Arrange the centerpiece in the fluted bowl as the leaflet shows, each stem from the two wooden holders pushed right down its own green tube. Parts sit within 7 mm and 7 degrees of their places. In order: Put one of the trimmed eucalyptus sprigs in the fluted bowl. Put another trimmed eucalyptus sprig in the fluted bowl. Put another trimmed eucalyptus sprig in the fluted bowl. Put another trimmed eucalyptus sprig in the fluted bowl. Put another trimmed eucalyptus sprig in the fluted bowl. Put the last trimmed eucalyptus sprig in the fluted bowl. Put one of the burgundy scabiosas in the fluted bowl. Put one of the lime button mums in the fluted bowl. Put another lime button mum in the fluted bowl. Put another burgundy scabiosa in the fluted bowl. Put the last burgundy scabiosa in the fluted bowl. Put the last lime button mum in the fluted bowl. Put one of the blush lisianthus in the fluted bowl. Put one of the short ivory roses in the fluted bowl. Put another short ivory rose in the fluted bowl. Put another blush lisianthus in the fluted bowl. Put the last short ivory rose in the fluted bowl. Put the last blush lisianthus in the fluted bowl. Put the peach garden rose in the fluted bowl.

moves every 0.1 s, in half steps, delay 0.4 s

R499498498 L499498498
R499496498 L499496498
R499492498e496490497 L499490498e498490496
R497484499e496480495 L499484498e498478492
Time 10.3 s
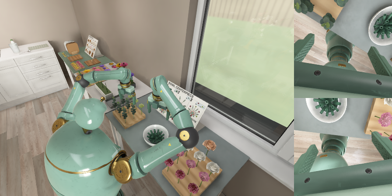C537 R509658411501600499584499446110e533627348 L457671463499600500584501446110e385627467

R496474497e493472495 L496474497e497470488
R498468496e492466493 L496468497e497466488
R499462498e489458492 L499462498e498460486
R499456498502500499500e484446490 L501456497e499456485
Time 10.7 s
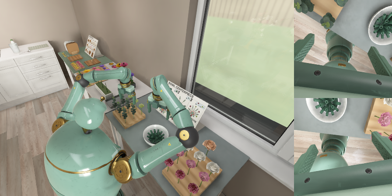C537 R509657411500600499584499446110e533626347 L457669463499600500584501446110e385626466

R497450499e477434484 L499450498502500499500e499452483
R497444499e466420481 L497444499e499450480
R497450499e465422481 L497450499e499454485
R498450496e471430481 L499456498e500458487
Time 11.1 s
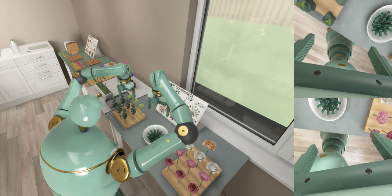C537 R509650411501600499584499446110e531619346 L457662463499600500584501446110e385619463

R497450493504500498500e482442482 L502460499e501460488
R495446489e488450484 L502458499e501460488
R491446486504500498500e490452485 L499456498e501460488
R492444488e489452485 L497456499e499458489
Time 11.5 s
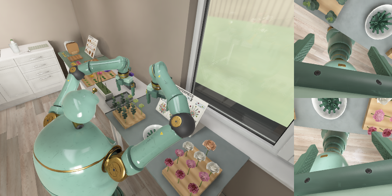C537 R508639410501600500584499446110e524603342 L456651463500600501584501446110e385608460

R492444488503500496500e491450486 L498456501e499458489
R493448490e492452488 L500458500e502458490
R493448490504500498500e491454486 L499456498e502460490
R496448491e491456486 L500458500e502462490
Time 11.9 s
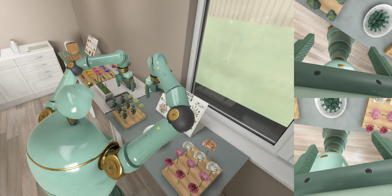C537 R507627408502600502584500446110e521591339 L457642463500600501584501446110e385600457

R495448489e492456488 L500460500e501462493
R493448490502500499500e493454490 L500458500e501458493
R494450492e493454490 L499456498e501460493
R494448492504500498500e493452490 L499456498e501458493
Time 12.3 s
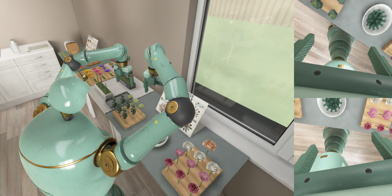C537 R506616406504600504584499446110e519581336 L457632463500600501584501446110e385590455

R494446492e493452490 L500454500e503458492
R494448492501500497500e494454492 L500456500e503460492
R497450493501500497500e494454492 L500456500e501460493
R497448493502500499500e494454492 L498456501e502458495
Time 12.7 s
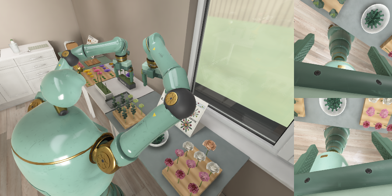C537 R505605405504600506584500446110e518571334 L457623463500600501584501446110e386582453

R495448494e496452491 L498456501498500501500e502458495
R495450494502500499500e495454494 L499458498e502458495
R497454495e495456494 L499458498e502460495
R497454495e497458493 L500458500e500460496
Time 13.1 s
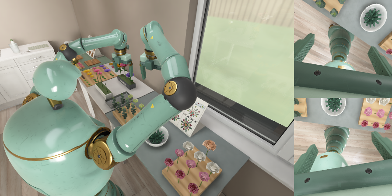C537 R504594403506600507584499446110e516561332 L457614463500600501584501446110e386573452

R496452495502500499500e497456495 L500456500e501460497
R496452495e497456495 L500458500e501460497
R497452495e496454495 L500456500e501458497
R497452495e496454495 L500456500e501458497
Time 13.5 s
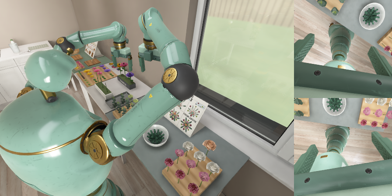C537 R503583402506599508584499445110e515551330 L457605463499600500584501446110e386564451

R496452497e496454497 L500456500e501458497
R496454497502500499500e498456496 L500456500e499458498
R498458496e500458496 L497460499e498460501
R498466496e503462496 L499468498e497464504
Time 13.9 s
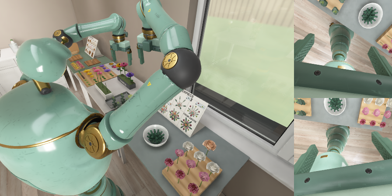C537 R503573401506599509584499445110e514541329 L457595463499600500584501446110e387555450

R499474498e502470499 L500476500e499472503
R500482500e500482500 L500484500e500482500
R500490500e498492501 L500490500e500492500
L500494500
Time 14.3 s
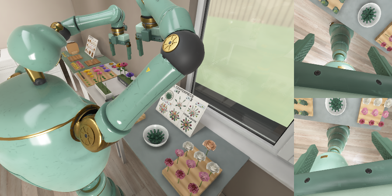C537 R502563400507599510584500445110e514531328 L457587463499600501584501446110e387546450

hold
hold
B501500501
B503501504
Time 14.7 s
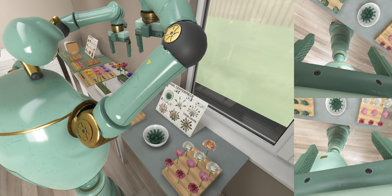C537 R502561401507599510584500445110e515527328 L457584463499600500584501446110e387542450

B506502507
B509503511
B512504516
B515505520
B517506523
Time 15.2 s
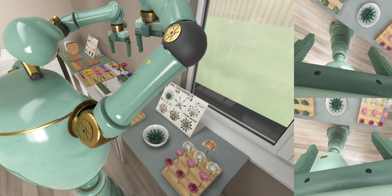C537 R502560401507599510584500446110e515527329 L457584464499600501584501446110e387542451

B520507525
B522508528
B524509531
B525509533
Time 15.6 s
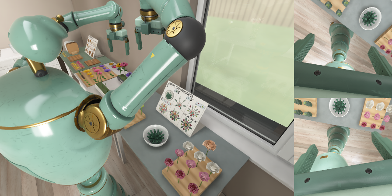C537 R501560411506599510586500450110e517527339 L453584471499600501587501450110e383542455

B527509535
B528510536
B528510536
B527510536
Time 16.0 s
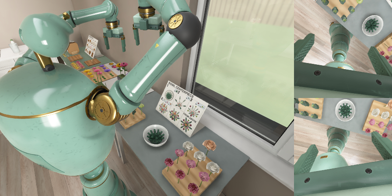C537 R498560426505599510590500456110e520527358 L446584483499600501590501457110e377542462

B528510536
B527510535
B526510534
B525509532
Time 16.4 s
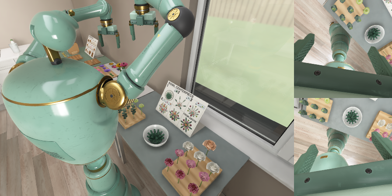C537 R493560447504599511594500466110e521527382 L435584498499600500594501466110e368542471

B524508531
B521507528
B519507525
B516506521
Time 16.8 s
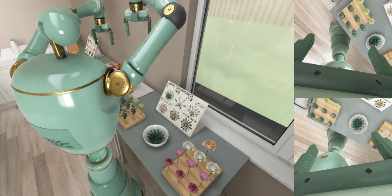C537 R483560471503599511597500477110e520527406 L420584515499600500598501478110e358542478

B514505517
B511504514
B508502510
B505501506
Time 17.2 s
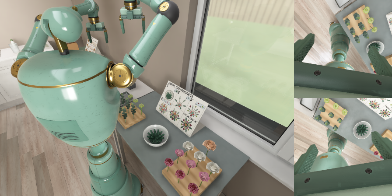C537 R476560485502599511599500485110e517527426 L409584524499600500599501485110e350542484

hold
hold
hold
hold
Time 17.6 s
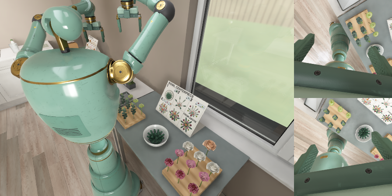C537 R470560495502599511599499490110e515527435 L401584530499600500600501491110e345542486

hold
hold
R500500500
R498504501
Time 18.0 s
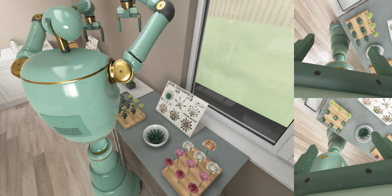C537 R470560495502599512600500490110e515527436 L401584530499600500600501491110e345542486

R494512505497502504500
R489520510496502506500
R485528516495502509500e500508513
R480536518494504512500e499508516
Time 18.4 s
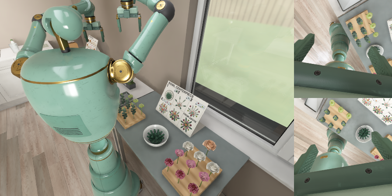C537 R470560495502599512600500490110e515527436 L401584531499600500600501491110e345542486

R475544521493506514500e501514521
R470550521493508517500e504520527
R465560523492510520500e503526530
R461566525489514523500e502530532
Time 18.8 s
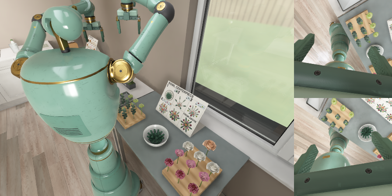C537 R469564497499600510599502489110e515528439 L401584530499600500600501491110e345542486

R454574524486518527500e504534536
R447578523483522530500e505538538
R441582521481528534500e505542538
R439586520477534535500e505548538
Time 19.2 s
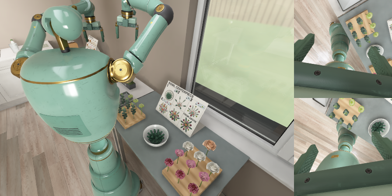C537 R462576502486599504597514483110e515532445 L401584530499600500600501491110e345542486

R436588519473540537500e505554538
R433592518470546539500e505560538
R433596517465552539500e505566538
R437596517460560537500e503568534
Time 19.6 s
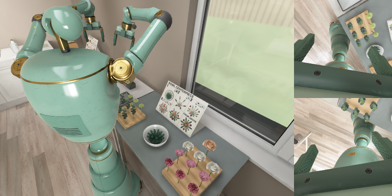C537 R452591507469595497590528468110e515540453 L401584530499600500600501491110e345542486

R444602518455568535500e504578531
R454610520451574532500e504582527
R463618520443582529500e500588524
R472618520431594531500e501594517
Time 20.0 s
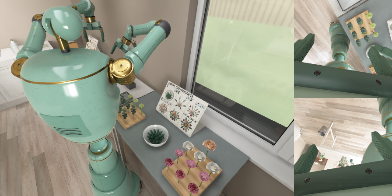C537 R436613511440580492561539431110e515552462 L401584530499600500600501491110e345542486

R479604521417602535500e507596505
R488578526408602539500e511592495
R499556529402602545500e516590483
R509544533399600548500
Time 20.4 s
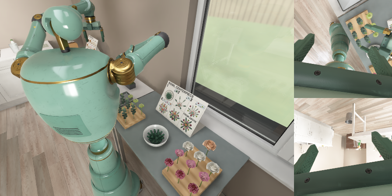C537 R426636515422562503507515401110e515569468 L401584530499600500600501491110e345542486

R521546530399598553500
R530552526401596552500
R534554519402596551500
R529550510408594548500e508560470
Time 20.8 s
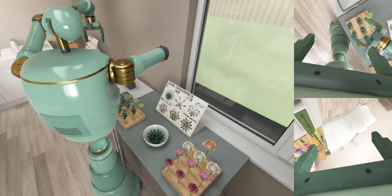C537 R422654521418550528446447435110e516588468 L401584531499600500600501491110e345542486

R524542500416590542500
R520532491422586537500
R516528479429582532500
R518524469433578527500
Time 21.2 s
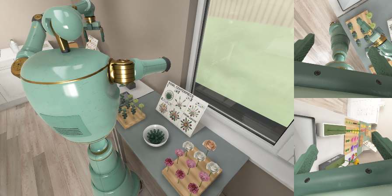C537 R427665526427549548461413530110e519603462 L401584530499600500600501491110e345542486

R520520459436576524500
R521518452439574520500e495532480
R522516445444572518500e494536478
R524512440449568513500e496534478
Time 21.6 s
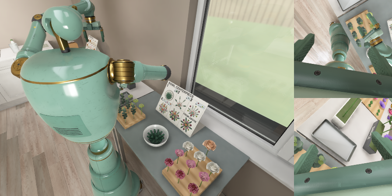C537 R432673525447563557522445581110e519614457 L401584530499600500600501491110e345542486

R528506438452564510500e496530478
R529502440457558507500e496526478
R530500442461556503500e496526478
R531498445467552500500e494526478
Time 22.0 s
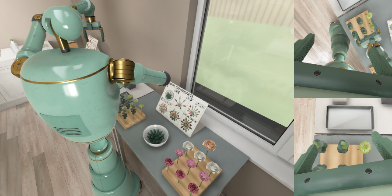C537 R436676516463578550566484573110e518621452 L401584530499600500600501491110e345542486

R530494448471548499500e494522478
R530492452476542496500e495520480
R530490457480538494500e496518482
R531490463484536494500e496518482
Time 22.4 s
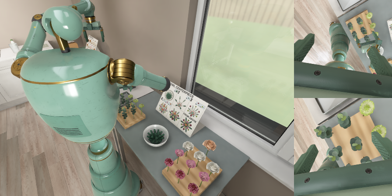C537 R443678502479592533595511530110e517627447 L401584530499600500600501491110e345542486

R529488468486532493500e497514484
R526490472488528494500e496512487
R525490477492524493500e496512487
R522490481495522494500e497510488
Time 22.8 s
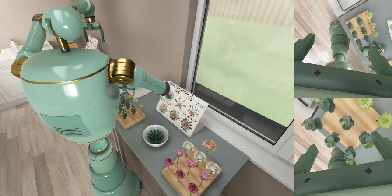C537 R449676492488597522599512500110e517631442 L401584530499600500600501491110e345542486

R519492484496518495500e498508490
R516494488496514495500e498506492
R514494491498512496500e498504492
R510494493499508498500e499504494
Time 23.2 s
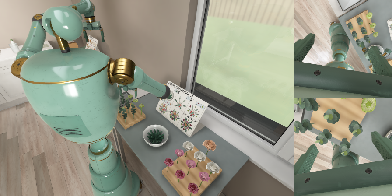C537 R456674485497599515596507473110e516634438 L401584530499600500600501491110e345542486

R506496495499504498500e499502498
R503498496499502498500
hold
hold
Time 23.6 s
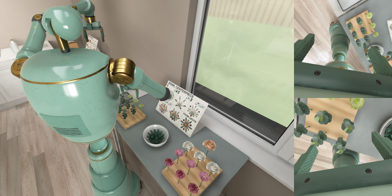C537 R460672482502599512593503462110e516636436 L401584530499600500600501491110e345542486

R500524500499500503500
R503552501498500505489
R506570499499498507500
R507580501501498506477
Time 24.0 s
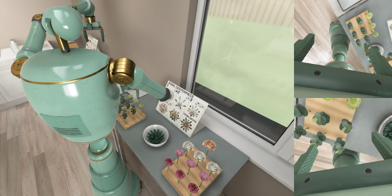C537 R461672482503599512592502460110e516636436 L401584530499600500600501491110e345542486

R505586502501500502500
R505586502500500496500
R501576502501502493500
R496564502503502492500
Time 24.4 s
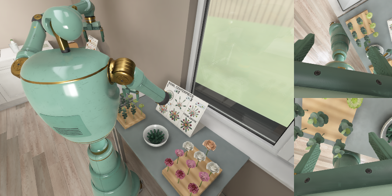C537 R461681482500599510592504461099e514640429 L401584530499600500600501491110e345542486

R496552500
R500542500
R500524500
R499508498
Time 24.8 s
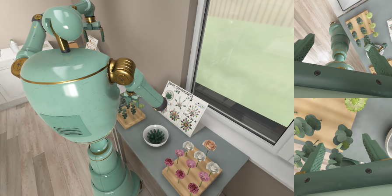C537 R462699482501600510592503460076e510645424 L401584530499600500600501491110e345542486

hold
hold
hold
hold
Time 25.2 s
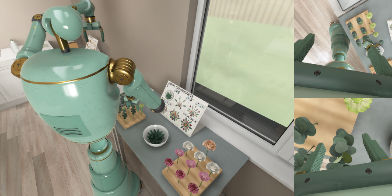C537 R462708483504599511592501460076e507647423 L401584530499600500600501491110e345542486

R500500500500500500460
R500500500500500500460
R500498500500500500460
R500498500
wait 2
R500500500500500500460
R500500500500500500490
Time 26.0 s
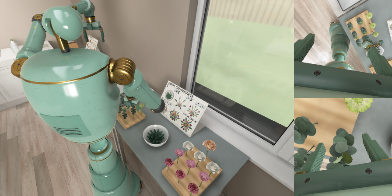C537 R462708482503599511592501460076e507647422 L401584530499600500600501491110e345542486

R500484500500500500490
R500454500500500500490
R505434502499502503500
R514432502493502508500
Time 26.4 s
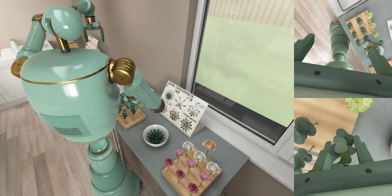C537 R462708482503599511592501460043e507647423 L401584530499600500600501491110e345542486

R538440506484506512500
R567452510477508517500
R587466511473510522500e552454506
R596480507470512521500e542458504
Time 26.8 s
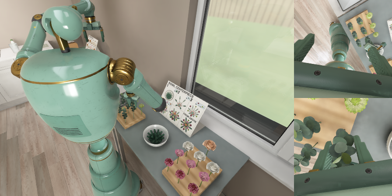C537 R462700483503599511591502460043e509646423 L401584530499600500600501491110e345542486

R600492501467512518500e534462510
R598504496464510513500e525468519
R597512494464508508500e513474527
R597520489465508506500e503480534
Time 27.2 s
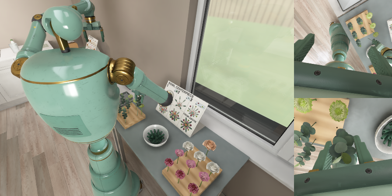C537 R478689485489599493588507453043e519638426 L401584530499600500600501491110e345542486

R597526485463506502500e493486541
R597536480463504498500e479494554
R587540478466502494500
R571542477472500493500
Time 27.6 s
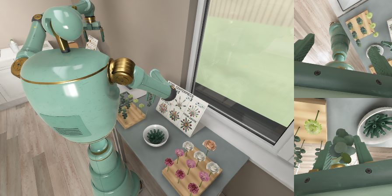C537 R499691484478592469584502445043e524631430 L401584530499600500600501491110e345542486

R548542475479498492500
R524542475488498494500
R508534480496498495500
R502518490498498496500
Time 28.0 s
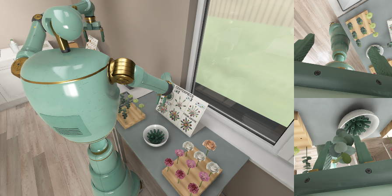C537 R519699479476581446582487444043e520629440 L401584530499600500600501491110e345542486

R501504497
hold
hold
R498508496
